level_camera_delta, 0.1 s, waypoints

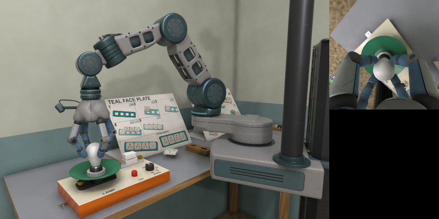R -222 228 678, 0 100 0, 71 0 71, 50, tips 0 -34 156, 34 0 156, 0 35 157, -35 0 157. Base. Camera 374, 0 15 99, 100 2 0

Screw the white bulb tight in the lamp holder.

R501500500500500500511t500494500i506500500m500504500r494500500 B500500500
